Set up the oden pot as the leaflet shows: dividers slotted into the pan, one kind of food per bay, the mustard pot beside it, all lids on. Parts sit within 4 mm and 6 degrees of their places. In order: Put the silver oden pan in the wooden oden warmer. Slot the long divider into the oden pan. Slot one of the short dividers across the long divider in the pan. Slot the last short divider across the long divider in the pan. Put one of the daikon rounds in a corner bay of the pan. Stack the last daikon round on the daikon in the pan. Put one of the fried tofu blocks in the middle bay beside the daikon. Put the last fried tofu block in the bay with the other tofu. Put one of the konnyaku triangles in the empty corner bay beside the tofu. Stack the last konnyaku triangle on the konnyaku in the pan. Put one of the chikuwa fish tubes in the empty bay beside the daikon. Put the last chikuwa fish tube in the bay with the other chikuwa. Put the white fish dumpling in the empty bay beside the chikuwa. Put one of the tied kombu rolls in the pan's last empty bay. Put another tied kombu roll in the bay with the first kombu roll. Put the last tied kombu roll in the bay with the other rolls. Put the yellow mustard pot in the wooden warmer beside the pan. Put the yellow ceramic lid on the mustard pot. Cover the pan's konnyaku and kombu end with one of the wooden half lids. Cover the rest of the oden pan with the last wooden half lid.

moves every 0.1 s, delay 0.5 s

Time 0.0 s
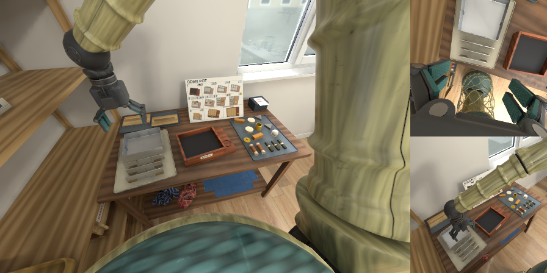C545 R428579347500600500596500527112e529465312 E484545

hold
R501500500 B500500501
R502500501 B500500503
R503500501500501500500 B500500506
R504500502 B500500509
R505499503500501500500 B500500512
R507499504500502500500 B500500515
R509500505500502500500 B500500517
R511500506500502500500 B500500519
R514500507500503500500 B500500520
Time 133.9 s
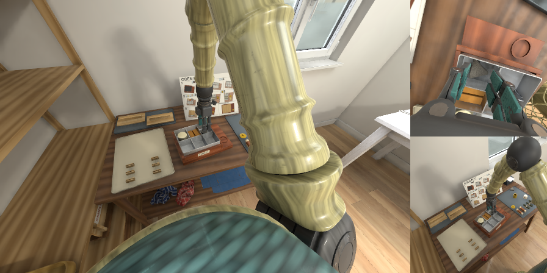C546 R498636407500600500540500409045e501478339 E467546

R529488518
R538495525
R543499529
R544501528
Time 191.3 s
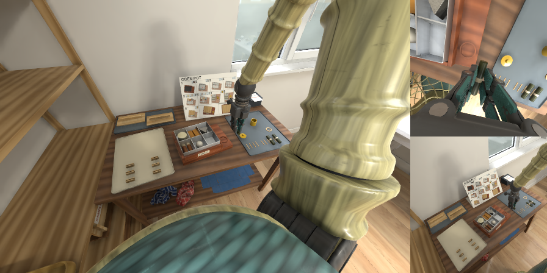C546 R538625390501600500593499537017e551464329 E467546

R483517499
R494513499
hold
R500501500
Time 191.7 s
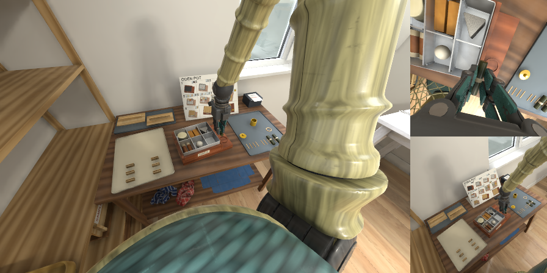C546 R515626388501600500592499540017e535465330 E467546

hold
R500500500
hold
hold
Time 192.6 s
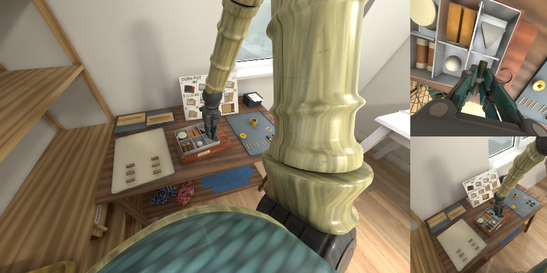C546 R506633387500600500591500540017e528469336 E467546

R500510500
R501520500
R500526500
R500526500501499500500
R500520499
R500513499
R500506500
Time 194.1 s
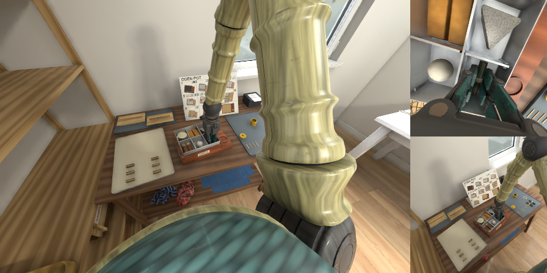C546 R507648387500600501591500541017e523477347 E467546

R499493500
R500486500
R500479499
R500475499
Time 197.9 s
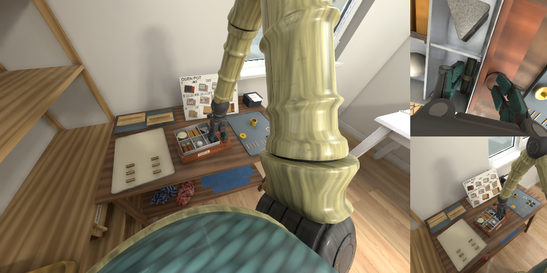C546 R517649391500600500591500540070e531479350 E467546

R513466499
R527470499499501499500
R539482498498502499500
R546494498498502499500
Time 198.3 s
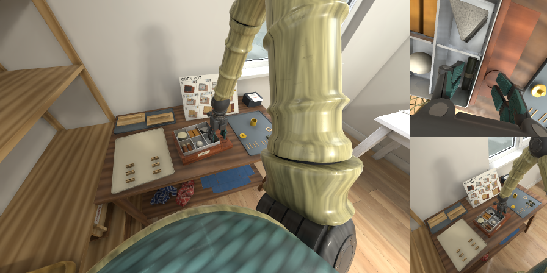C546 R516644391500600500591500541070e532477347 E467546

R548500498498502499500
R549501498498502499500e533501498
R549501497498503499500e532502498
R550501497e529502497
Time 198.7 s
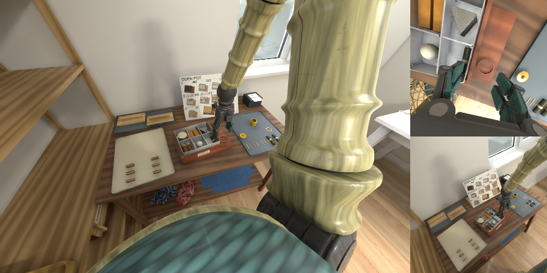C546 R525630391500600499592500540070e539468336 E467546

R550501498499502498500e526502497
R549501498498503498500e525503497
R549501497
R550501497499502498500
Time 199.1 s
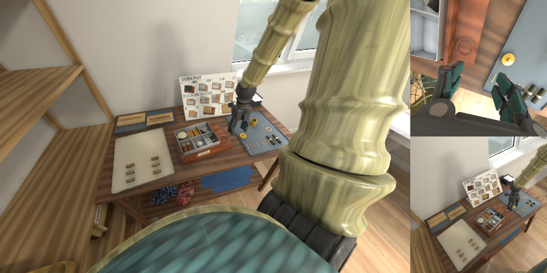C546 R547630390501600496593501537070e554467333 E467546

R549501497498503498500
R548501498498503498500e509504502
R549503498498502498500e498504508
R548505498499502498500e496507512
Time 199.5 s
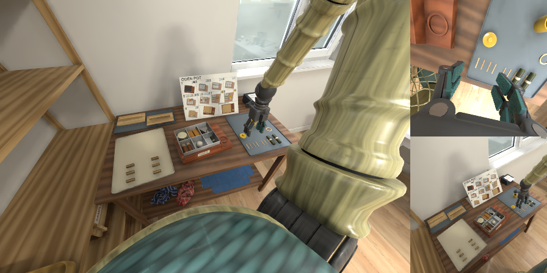C546 R569630389501600494594501533070e569468331 E467546

R539514498499502499500e499512518
R528522499
R515522499
R505516500
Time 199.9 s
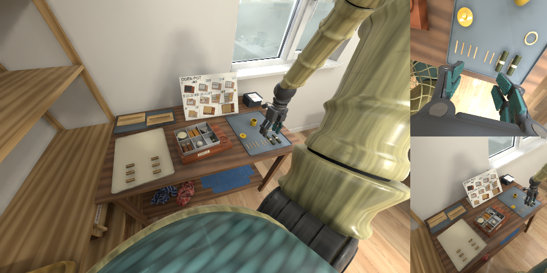C546 R591631387502600491595500530070e578470330 E467546

R500507499
R498501499
R498499499500500499500
hold
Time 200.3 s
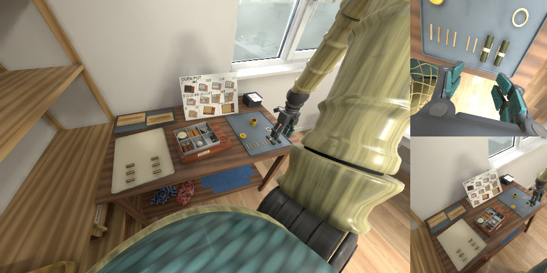C546 R606638386502599490596501528070e580475336 E467546

hold
R500502500500500500461
R500505500
R500506500
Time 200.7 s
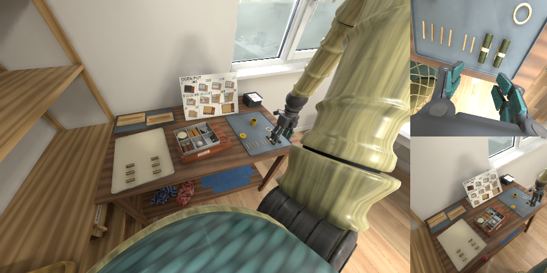C546 R607641386503599490596500528070e582478339 E467546

R500508500
R500512500
R499516500501500501500
R499520500
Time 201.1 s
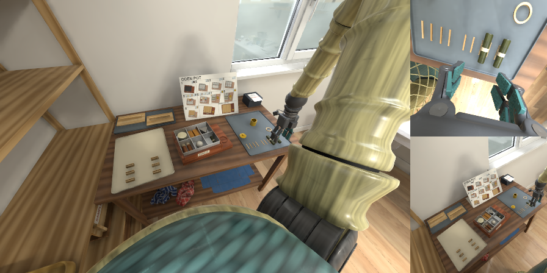C546 R607642387503599489596500528062e581478340 E467546

R500522499
R500518500
R500511500
R500504499
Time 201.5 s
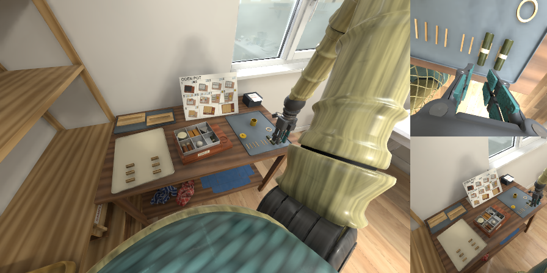C546 R607647387503599489596500528031e582481343 E467546

hold
R499499500
hold
hold
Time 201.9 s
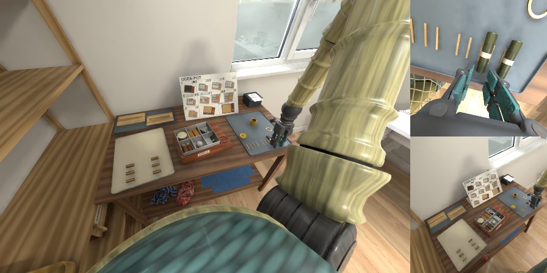C546 R607656387502599490596501528031e585487348 E467546

hold
R500499499500500500484
hold
R499500500
R499500500
R500495500
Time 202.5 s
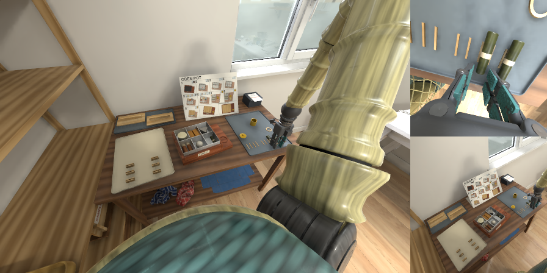C546 R607656387502599490596500528031e586488349 E467546

R500487500
R499475499
R497463498499500499500
R492455498496499498500
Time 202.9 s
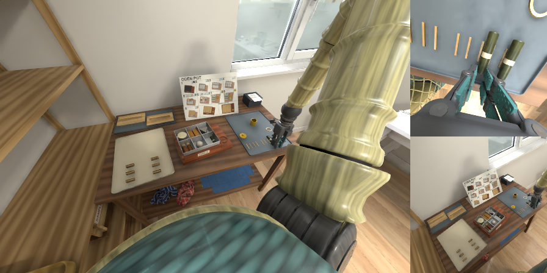C546 R607656387502599490596501528018e586488349 E467546

R485451499494498497500
R478453499492498497500
R470458497491499496500
R463465496490499496500
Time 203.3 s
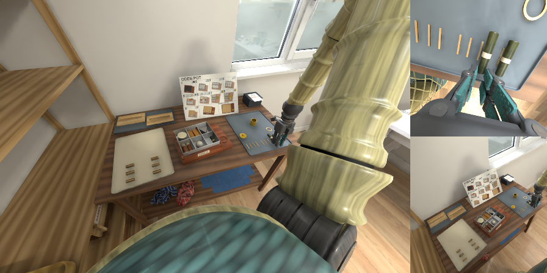C546 R607652387502599490596500528016e584484345 E467546

R456472496489498496500
R452478496489498496500
R449484496490498497500
R448490496490498497500
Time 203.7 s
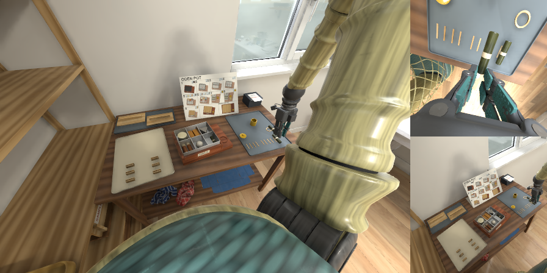C546 R601630386507598483595499530016e570472336 E467546

R448494496490499497500
R446497496489499497500
R446499495489498497500
R446500495490499497500
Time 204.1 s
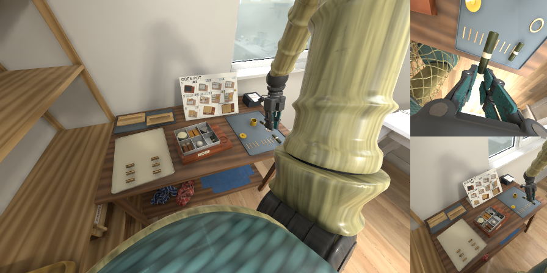C546 R583617385514594469594497533016e548467334 E467546

R447500495490499497500
R447501496490499498500
R446501496490499498500
R446501496490499497500
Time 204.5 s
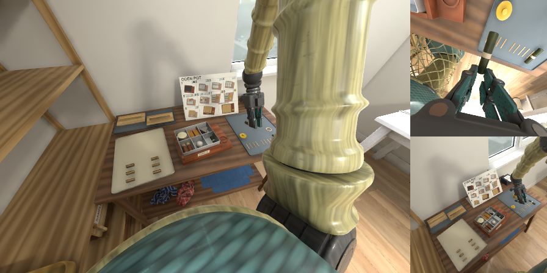C546 R560613383520587456593497536016e529469336 E467546

R447501495490499497500
R450505496492499498500
R456512497494500499500
R468516497496501500500
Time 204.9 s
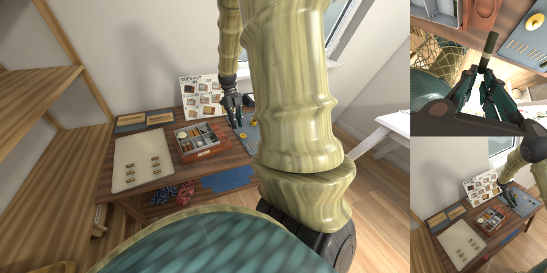C546 R536613382525579444592498539016e513474339 E467546

R484517498
R494513499
R499507500
hold
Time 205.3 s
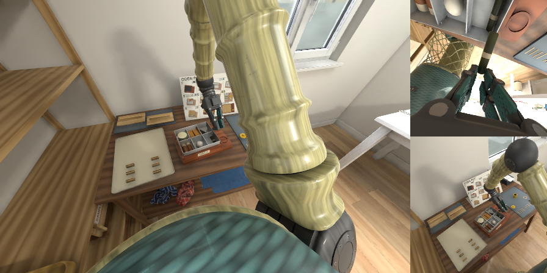C546 R513614380531569435591499541016e499481341 E467546

hold
hold
R500508499501500501500
R500517499502500501500
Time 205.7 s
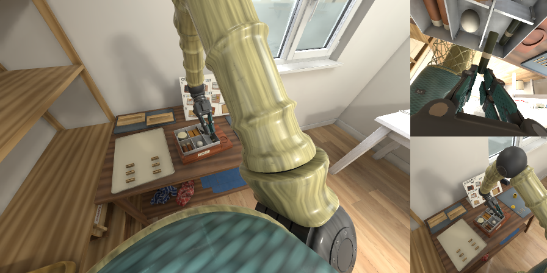C546 R504620379530567432591500541016e494486345 E467546

R499525501503500501500
R498527504503500501500
R498522503
R499515502
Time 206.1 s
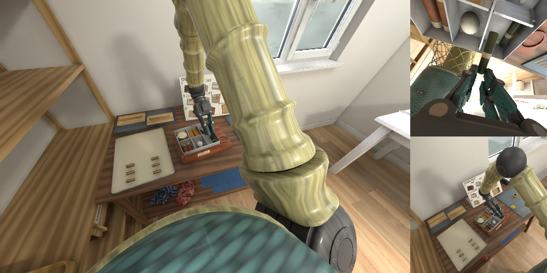C546 R504621379530567432591500541016e494486345 E467546

R499506501
hold
hold
hold
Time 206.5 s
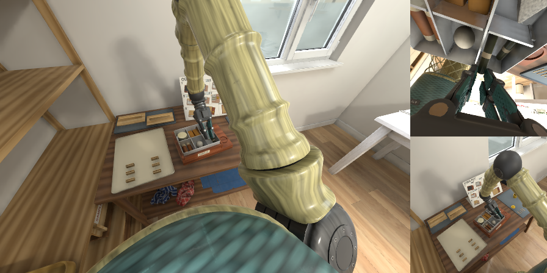C546 R504632380529570434591500541016e493491350 E467546

R500500500500500500508
hold
hold
hold
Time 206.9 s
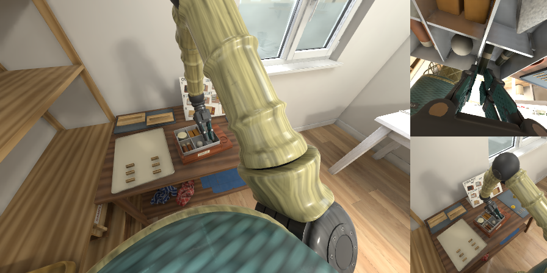C546 R504635381529570435591500541016e492494352 E467546

hold
R500496500503500502500
R499493501507500503500
R499493502511500505500
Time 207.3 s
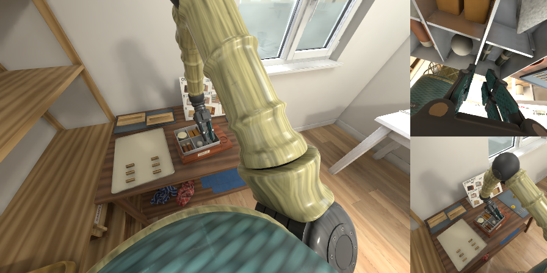C546 R504635381529570435591500541024e493494352 E467546

R498497503514500506500e506478480
R498499504515500507500
R498500504515500507500
R498500505515500507500
R498501505515500506500
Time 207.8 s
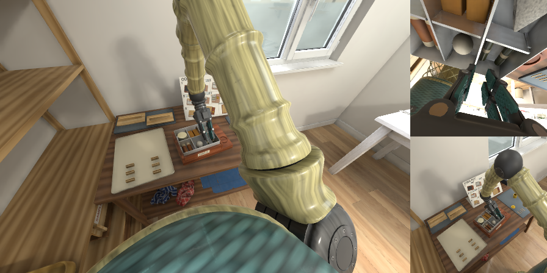C546 R503633381526575440591500541024e494491349 E467546

R497501504515500506500
R497501504515500507500
R498501505516500507500
R498501505515500506500
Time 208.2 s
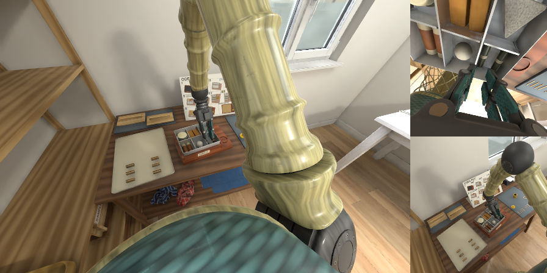C546 R503633383519588456591501541024e498482342 E467546

R497501505514500506500
R497501505512500505500
R499500502507500503500
hold
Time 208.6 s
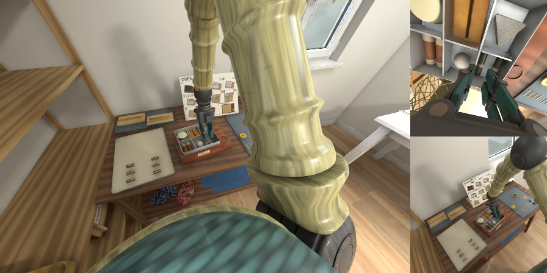C546 R501634385508598480591501541024e503475336 E467546

R500500500
hold
hold
hold
